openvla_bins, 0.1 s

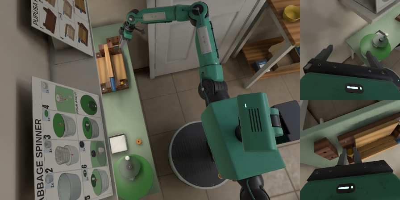R -189 -361 1301, -46 60 66, 21 79 -57, 21. L -63 502 739, -70 -4 71, 52 -71 47, 110. Base. Camera 1190, -2 -34 -94

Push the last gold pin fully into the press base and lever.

126 129 128 128 128 128 0 128 128 128 128 128 128 255 128 128 128
